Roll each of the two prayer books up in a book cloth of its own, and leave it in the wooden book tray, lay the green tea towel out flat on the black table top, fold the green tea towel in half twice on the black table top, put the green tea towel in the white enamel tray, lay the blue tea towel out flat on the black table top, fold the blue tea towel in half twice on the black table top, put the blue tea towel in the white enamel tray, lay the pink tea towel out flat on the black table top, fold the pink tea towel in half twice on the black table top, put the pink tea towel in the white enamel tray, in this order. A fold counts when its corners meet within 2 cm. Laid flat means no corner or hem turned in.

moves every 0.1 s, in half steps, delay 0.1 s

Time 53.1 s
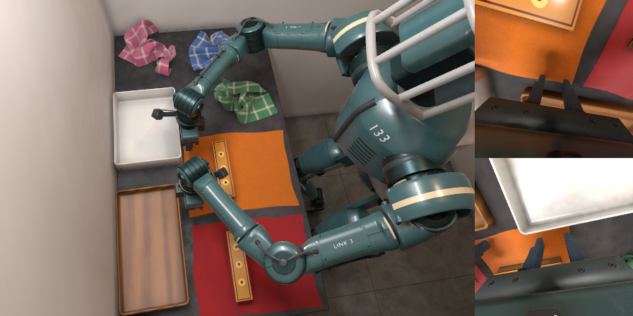C565 R477754378493600499485500599037e524705440 L483761334493600499515500401034e538700280

R497522496
R499520496
R500520498500500500496
R500516498
R500510498
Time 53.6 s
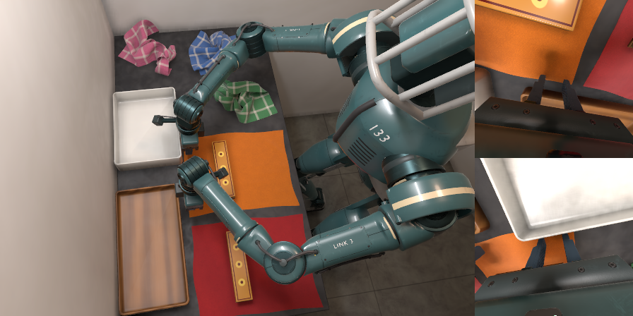C565 R477760377493600499485500599032e524707438 L483761334493600499515500401034e538700280

hold
R500502500
hold
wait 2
R500506500 L502506500
R498512500 L502514500500502498500
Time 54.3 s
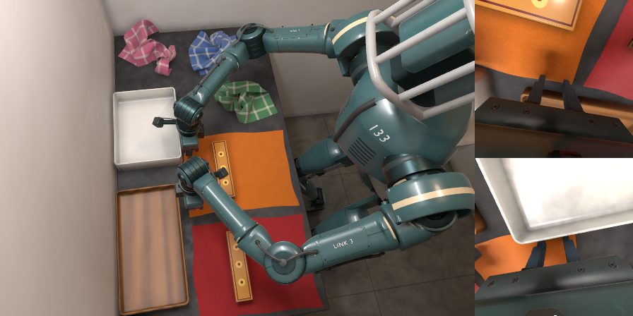C565 R477762377493600499485500599032e525708438 L483762334493600499515500401034e538700280

R498516498502498498500 L502518502
R498518498 L502518502502500498500
R500516500 L504518501
R500516502 L502514502
R500514502502502498500 L500512500
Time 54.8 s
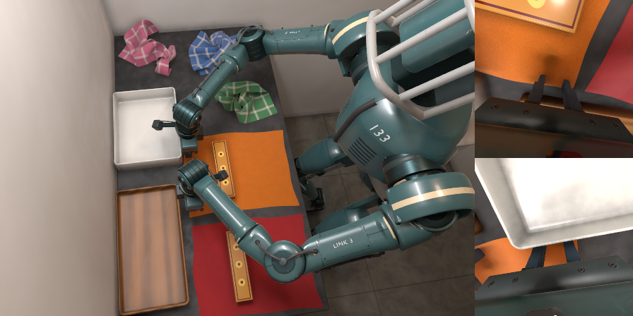C565 R476764377494600499484500599032e525708437 L483765334494600499515500401033e538702280

R500512502 L500512500500502498497
R500510502
L500510500500500498490
R500508502 L500508498
L501508496498500500509
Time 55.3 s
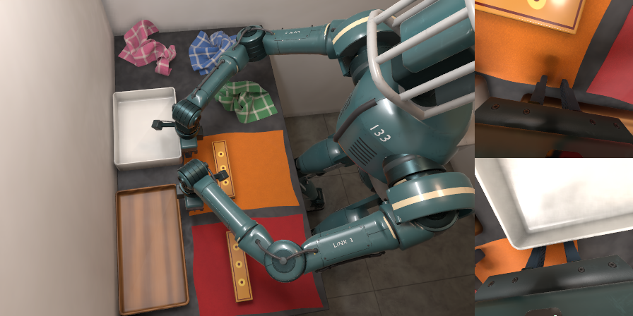C565 R476764377495600499485500599032e524708436 L483765334495600500514501401023e538702281

hold
hold
L500508500
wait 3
R500508502500500500495 L500508500500500500495
R500508500 L500508502
